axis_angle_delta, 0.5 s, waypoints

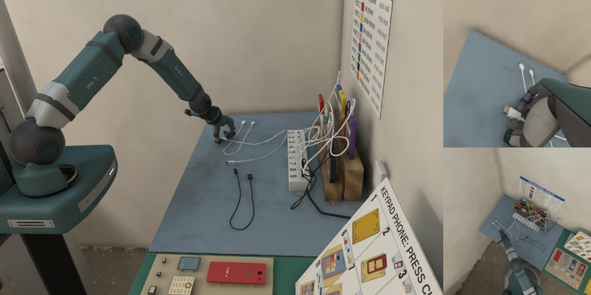R 396 545 -4, -4 5 -100, 62 79 2, 7, tips 18 31 106, 18 63 108, 6 44 74. Base. Camera 611 -655 606, -17 87 -46, 99 13 -11

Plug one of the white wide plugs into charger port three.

position: -0.3 0.2 0.1; rotation: 0.51 0.41 -0.75 24.2; gripper: 0.9; thumb: 0.0 -0.2 0.0; index: 0.0 0.0 0.0; middle: 0.0 0.0 0.1
base: 0.0 0.0 0.0
